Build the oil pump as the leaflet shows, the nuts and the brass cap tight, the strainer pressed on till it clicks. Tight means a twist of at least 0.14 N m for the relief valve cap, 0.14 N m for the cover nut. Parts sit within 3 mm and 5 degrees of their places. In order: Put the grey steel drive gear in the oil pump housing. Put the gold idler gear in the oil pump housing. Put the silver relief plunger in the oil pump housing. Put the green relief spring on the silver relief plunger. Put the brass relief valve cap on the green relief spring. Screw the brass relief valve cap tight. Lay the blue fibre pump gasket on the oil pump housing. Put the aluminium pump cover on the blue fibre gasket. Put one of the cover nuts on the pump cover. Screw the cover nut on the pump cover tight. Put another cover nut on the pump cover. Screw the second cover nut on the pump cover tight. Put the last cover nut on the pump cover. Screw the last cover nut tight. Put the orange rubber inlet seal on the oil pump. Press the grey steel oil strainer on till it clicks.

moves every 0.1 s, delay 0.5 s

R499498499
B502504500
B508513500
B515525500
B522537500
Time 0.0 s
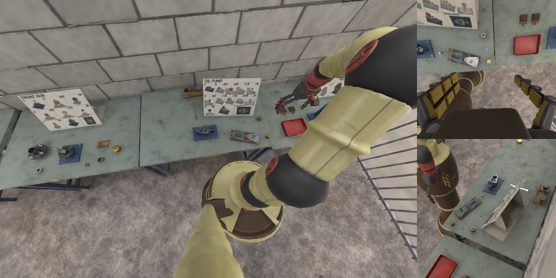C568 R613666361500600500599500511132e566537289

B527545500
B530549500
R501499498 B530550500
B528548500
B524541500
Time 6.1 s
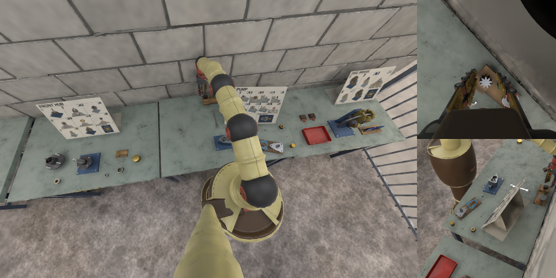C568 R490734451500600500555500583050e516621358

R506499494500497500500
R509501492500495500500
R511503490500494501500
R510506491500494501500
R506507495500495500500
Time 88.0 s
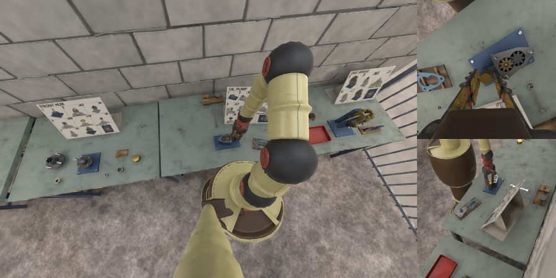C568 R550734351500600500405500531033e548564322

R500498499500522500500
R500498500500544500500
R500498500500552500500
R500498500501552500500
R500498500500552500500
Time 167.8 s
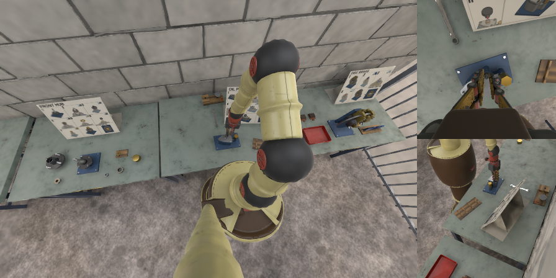C568 R538732356501600500597499477012e540563322

R499499499501559500500
R499499499501558500500
R499499500501558501500
R499499500500558501500
R499499500500558501500
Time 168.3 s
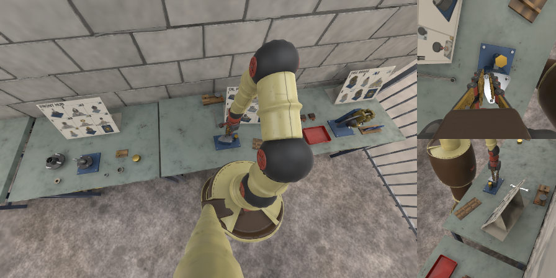C568 R538732356501600500524500403012e540563322

R499499500500554500514
R499499500500533500508
hold
R499499500501501500500
R500499499501496500500
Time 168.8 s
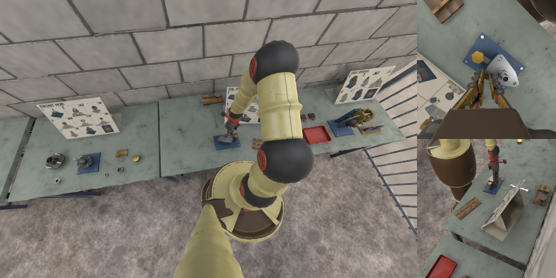C568 R538732356500600500424500434012e539564322

R501498497500476500500
R502498497500454500500
R502498498500443500500
R501498499500442500500
R501499499500442500500
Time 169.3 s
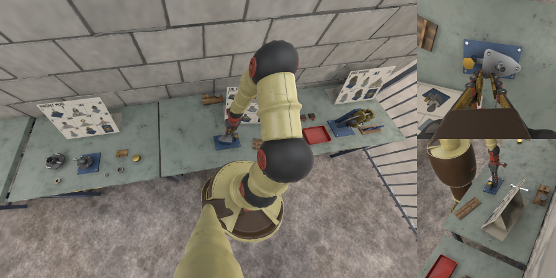C568 R538732357500600500405501469020e540564322

R501499499499442500500
R501499499499442500500
R501498499500442500500
R501498499500442501500
R501498499500442500500
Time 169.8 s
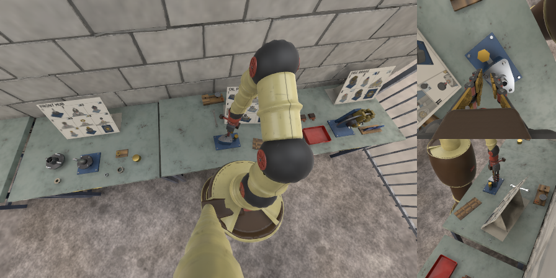C568 R538732356501600501465501406020e540563322

R501499499500442500500
R501499499500442500500
R501499500500442500500
R501499499500442500500
R501498499500442500500
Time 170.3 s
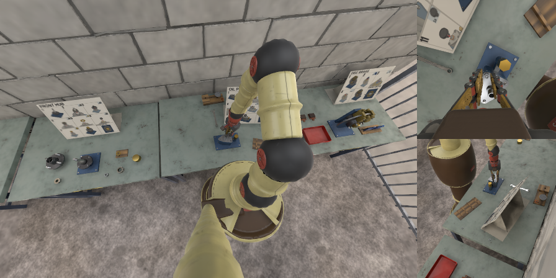C568 R538732356500600500567500426020e540563323

R501498497500442500500
R501498499500442500500
R501499499500442500500
R500499500500442500500
R500499500500442500500
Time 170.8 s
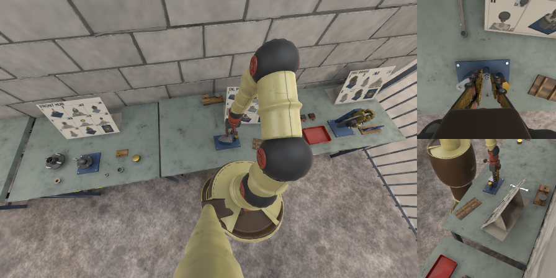C568 R538732356500600501597500525020e540563323

R501499499500442500500
R501498499500442500486
R501498499500442500500
R502498500500446500500
R502499500500467500500
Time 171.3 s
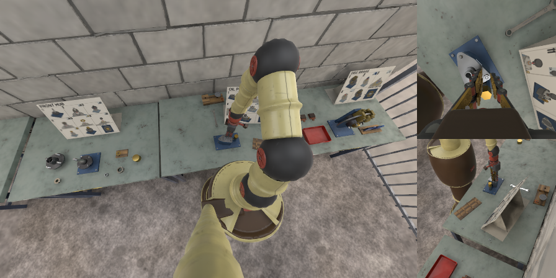C568 R538732356500600500523500597020e540563323

R501499500500488500500
hold
hold
hold
hold
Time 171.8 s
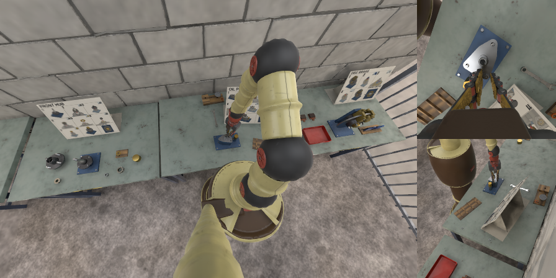C568 R538732356500600500429500570020e540563323

hold
hold
hold
hold
R502498500
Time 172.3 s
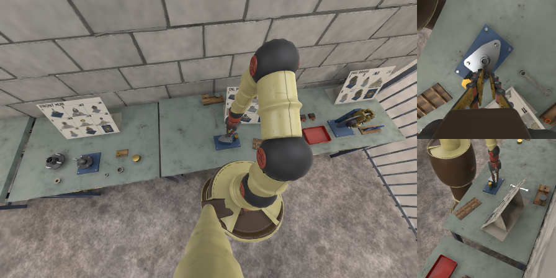C568 R538732356500600500426500567013e540563323

hold
hold
R502498500501524500500
R503498500501549500500
R503498500501558500500
R502498500500559500500
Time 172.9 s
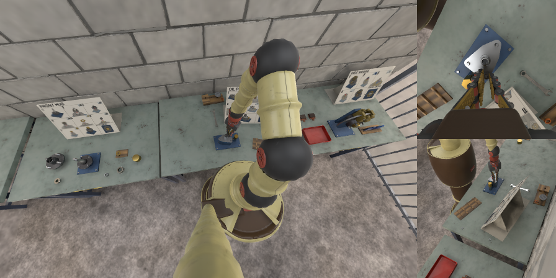C568 R538732356500600500426500567012e540564324

R502498499500559500500
R502498499500559500500
R502498499500559500500
R502498499500559500500
R501498499500558499500
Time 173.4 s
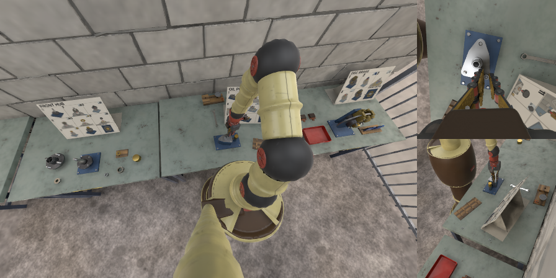C568 R539732356500600500473500596012e541563323

R501498499500558500500
R501498499501559500500
R501498499501559500500
R501498499500558500500
R501498500500558500500
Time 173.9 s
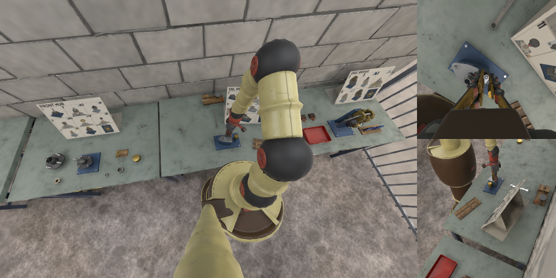C568 R539732356500600500573500568012e541563323

R501498500500558500500
R500497500501558500500
R500497500501558500500
R501497501501558500500
R501497501501559500500
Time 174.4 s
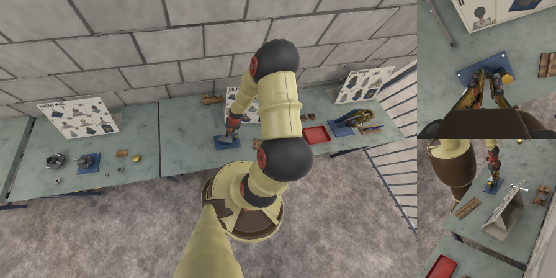C568 R539732356500600500594500466012e540564323

R501497501501559500500
R501497501501558500500
R501497501501558500500
R501497501501558500500
R502497501501554500515
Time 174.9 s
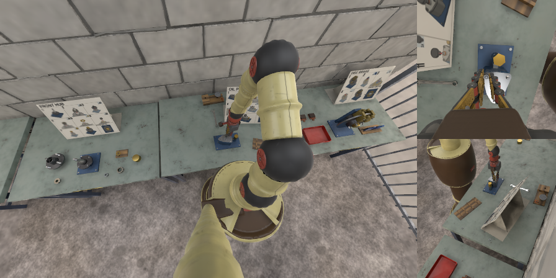C568 R538732356500600500513500401012e540564323

R502497501501533500508
hold
R501497501500501500500
R501499498500496500500
R501499498500476500500
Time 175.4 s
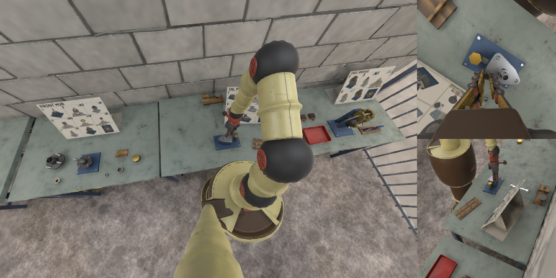C568 R538732356500600500418500443012e540564323

R501499497500454500500
R501498497500444500500
R501498498500442500500
R501498499500442500500
R501499499500442500500
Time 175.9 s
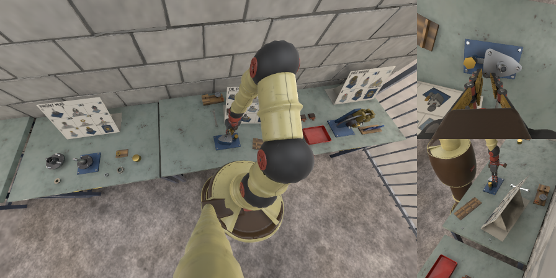C568 R538732357500600500406500467020e540564322

R501499499500442500500
R501499499499442500500
R501499499499442500500
R501499500500442500500
R501498499500442500500
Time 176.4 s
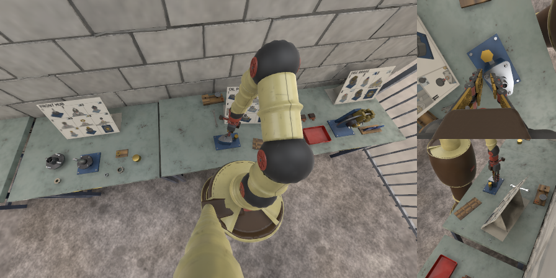C568 R539732356501600501475501403020e540563322

R501498499500442500500
R501499499500442500500
R501499499500442500500
R501498499500442500500
R501498500500442500500
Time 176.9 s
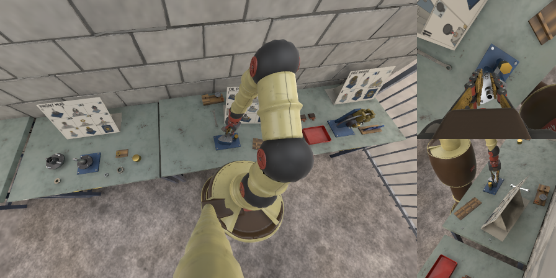C568 R539732356500600500574500433020e540564323

R501499499500442500500
R501499499500442500500
R501499499500442500500
R501498499500442500500
R500498499500442500500
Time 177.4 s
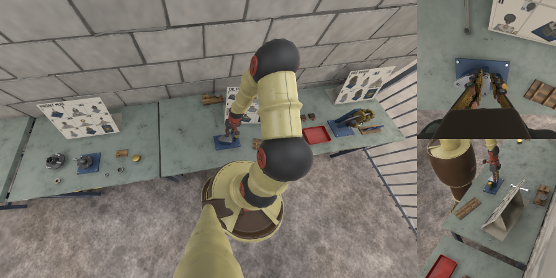C568 R539732356500600501594499535020e540563323

R500498499500442500486
R501499500500442500500
R502499501500446500500
R502499500500467500500
R501498499500488500500
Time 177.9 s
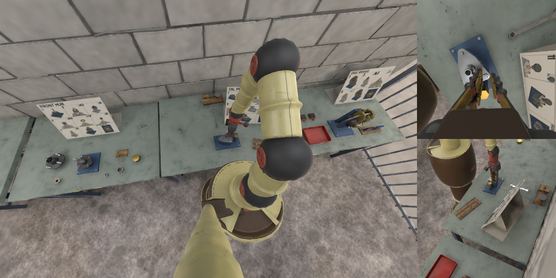C568 R539732356500600500512500599020e541563323

hold
hold
hold
hold
hold
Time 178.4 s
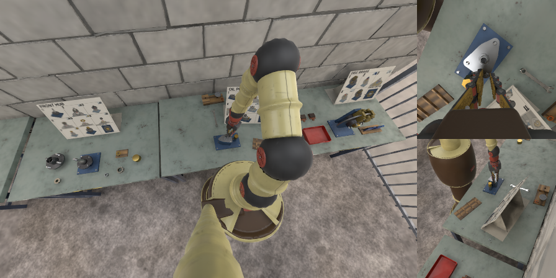C568 R539732357500600500427500568014e541563324

hold
hold
R500498498
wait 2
R501498497500524500500
R501498497500548500500
R501498497500556500500
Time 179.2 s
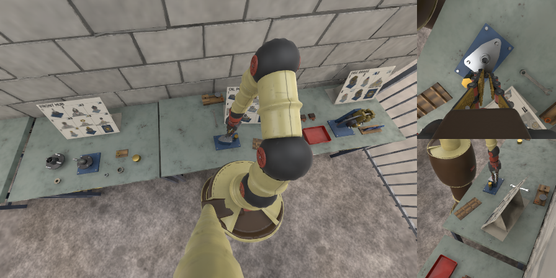C568 R539732357500600500426500567012e541563323

R500498497500557500500
R500498497500557501500
R499497497500557501500
R499497498500557500500
R499497498500557500500
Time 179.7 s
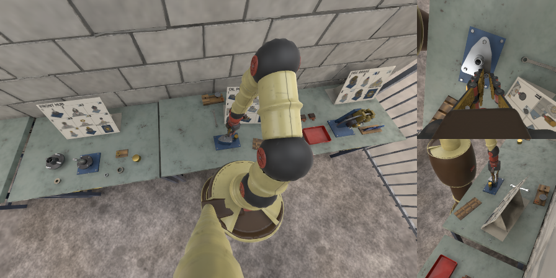C568 R539732356500600501462500593012e541563323

R499497498500557501500
R499497499500557501500
R499497499500557501500
R499497500500557501500
R499497500501557500500
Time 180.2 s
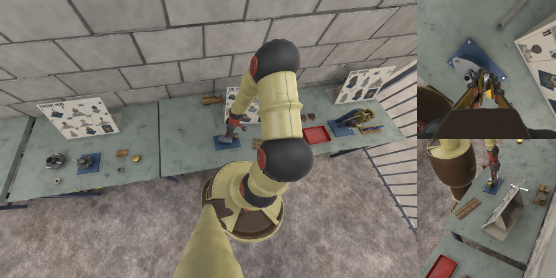C568 R539732355501600501563499578012e540563322

R499497500501557500500
R499497501501556500500
R500497501500555501500
R500497501501550501500
R501497501501544500500
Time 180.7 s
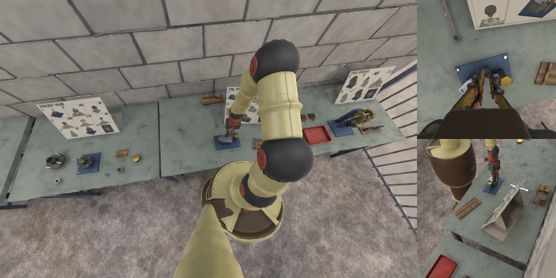C568 R538732355500600500598500482012e540563323

R501497501501541500500
R501497501500541500500
R501497500500540500500
R502497500501540500500
R502497500501540500500
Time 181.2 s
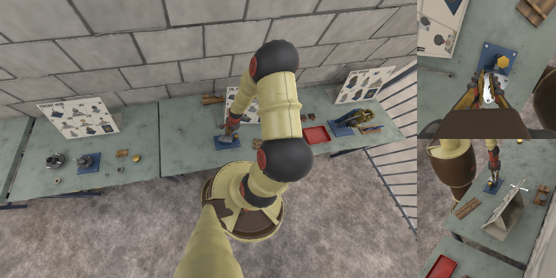C568 R538732356500600500538500407012e540564323

R502497500500540500500
R502497500500540499500
R502497499500539499500
R501499499500500500500
hold
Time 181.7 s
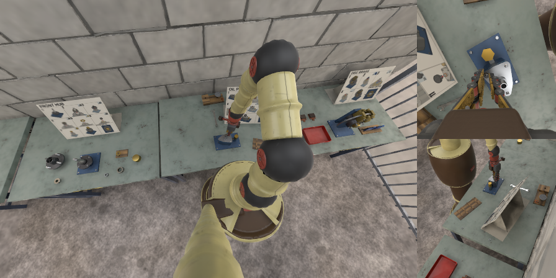C568 R538732356500600500463500407012e540564323

hold
hold
hold
R501499499500501500500
R501499499500510500500
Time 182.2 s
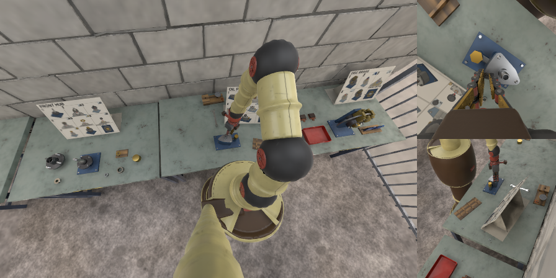C568 R538732357500600500431500428013e540564323

R501499499500520500500
R502499499500525500500
R502499499500525500500
R501499499500516500500
hold
hold
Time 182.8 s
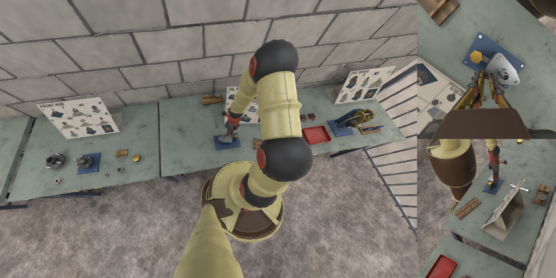C568 R538732357500600500425500434013e540564323

R501498499501500500515
R501498499501499500507
hold
R500498501500496500500
R501498500500476500500
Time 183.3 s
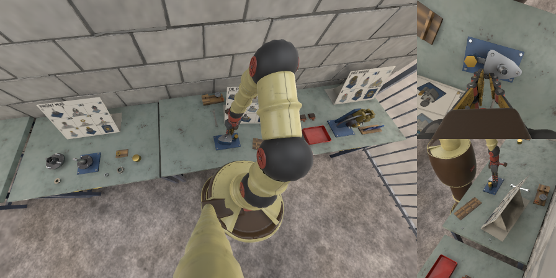C568 R538732357500600500409500457013e540564323

R502499498500455500500
R502498498500446501500
R501498498500445501500
R501498498500445500500
R501498499500444500500
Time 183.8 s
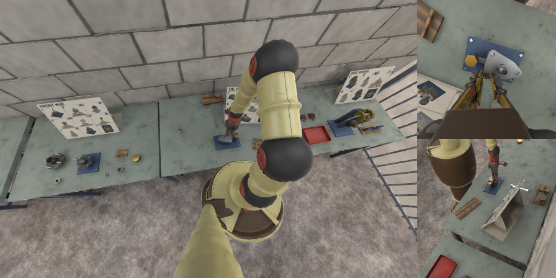C568 R538732357500600500413500451021e540564323

R500498499500444500500
R501498499500445500486
R501498498500445500500
R500498498500448500500
R500499498500467500500
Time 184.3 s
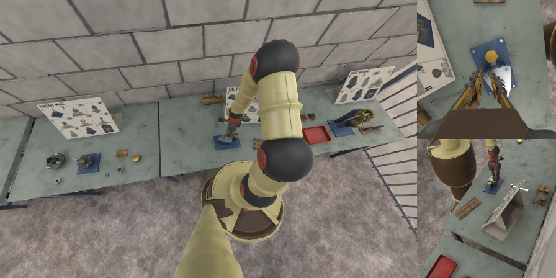C568 R538732356500600500495500400021e540564323

hold
hold
hold
R499498499500500501500
hold
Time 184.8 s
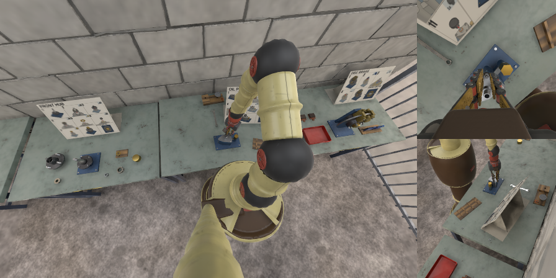C568 R538732356500600500580500440015e540563323

hold
R499498499500510500500
R499498499500518500500
R499498499500514500500
hold
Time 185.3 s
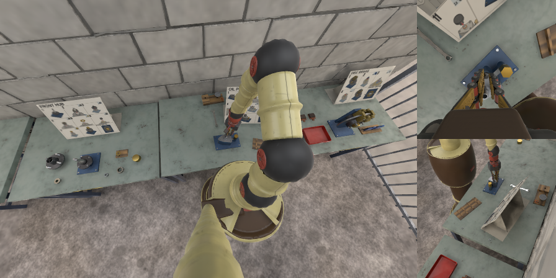C568 R538732356500600500583500444012e540563323

hold
hold
R498498499501511501500
R498498499501519501500
R498498499500515500500
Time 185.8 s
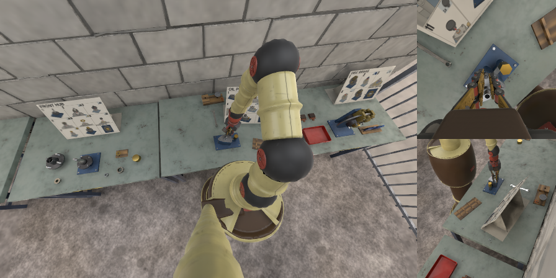C568 R538732356501600500573499431012e540563323

hold
hold
hold
R498498499500510501500
R498498499500518501500
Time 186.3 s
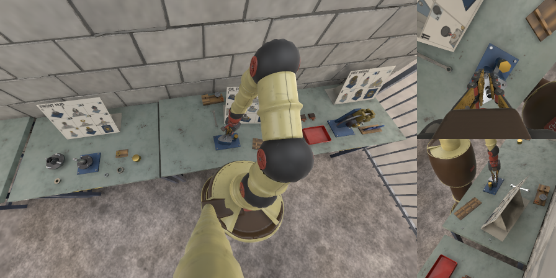C568 R538732356500600500561500420012e539563323

R498498499500514501500
hold
R498499499501502500500
hold
R499499499500501501500
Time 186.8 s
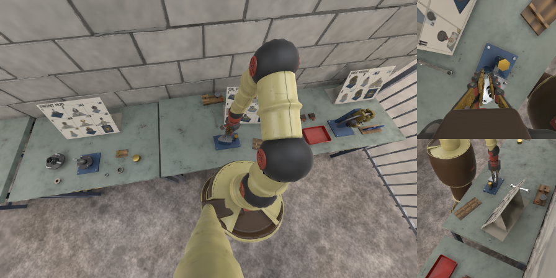C568 R538732356500600500551500414012e539563323

hold
hold
R498499499500511500500
R498499499500519500500
R498499499500514500500
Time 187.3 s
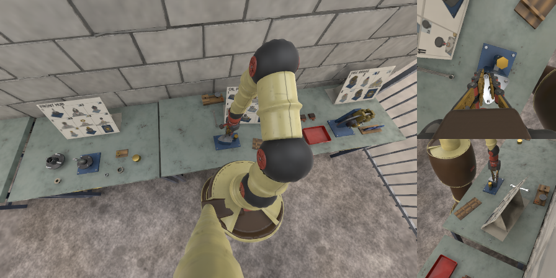C568 R538732356501600500544500410012e539563323

hold
hold
hold
R499499499500510501500
R499499499501519501500
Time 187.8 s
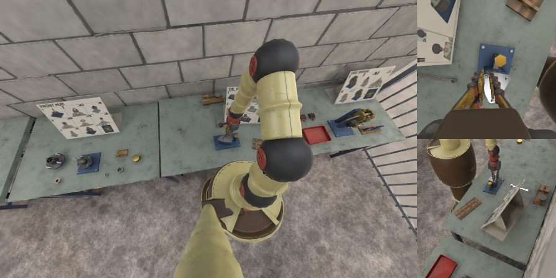C568 R538732356501600500529500404012e540563323

R499499499501515500500
R500499499500506500500
hold
hold
R500499499500501500514
